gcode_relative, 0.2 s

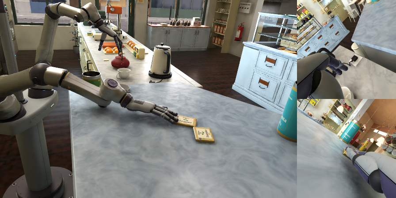R 848 -305 961, 43 -6 -90, 89 -13 43, 28, tips 61 114 82, 33 157 108, 6 160 121, -21 153 114. L 491 220 1149, 0 0 -100, -99 -17 0, 106, tips 17 12 136, 28 -115 137, 5 -116 138, -18 -116 134. Camera 903 -1116 1473, -10 90 -43, 99 14 6

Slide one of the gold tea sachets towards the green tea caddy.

T1 G91 G1 X-5.9 Y0.7 Z0.4 A0.3 B0.2 C-0.2 S26.2
T1 M100 (middle) 0.0 2.9 -3.0
